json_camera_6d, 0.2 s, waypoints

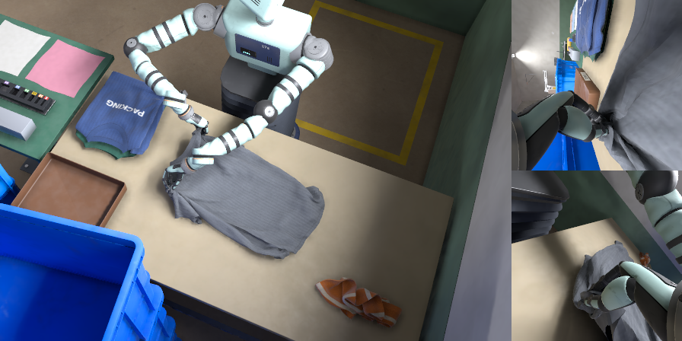R -220 -158 2093, -5 47 88, 93 35 -14, 0, tips 13 30 105, 18 42 105, 5 43 106. L -321 59 1973, -25 85 46, 92 35 -14, 0, tips 13 -31 105, 19 -43 106, 2 -45 105. Base. Camera 2671, 5 -47 -88
{"right": {"position": [-0.220, -0.158, 2.093], "rotation": [0.372, -0.809, 0.455, 0.927, 0.348, -0.139], "gripper": 0.000, "thumb": [0.013, 0.030, 0.105], "index": [0.018, 0.042, 0.105], "middle": [0.005, 0.043, 0.106]}, "left": {"position": [-0.321, 0.059, 1.973], "rotation": [0.284, -0.391, 0.875, 0.925, 0.354, -0.142], "gripper": 0.000, "thumb": [0.013, -0.031, 0.105], "index": [0.019, -0.043, 0.106], "middle": [0.002, -0.045, 0.105]}, "base": [0.000, 0.000, 0.000]}

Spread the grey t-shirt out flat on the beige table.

{"right": {"position": [-0.221, -0.159, 2.094], "rotation": [0.371, -0.810, 0.455, 0.927, 0.346, -0.141], "gripper": 0.000, "thumb": [0.017, 0.063, 0.089], "index": [0.015, 0.020, 0.093], "middle": [0.004, 0.031, 0.099]}, "left": {"position": [-0.323, 0.059, 1.974], "rotation": [0.284, -0.392, 0.875, 0.925, 0.352, -0.143], "gripper": 0.000, "thumb": [0.017, -0.063, 0.088], "index": [0.015, -0.021, 0.095], "middle": [0.004, -0.036, 0.100]}, "base": [0.000, -0.038, 0.002]}
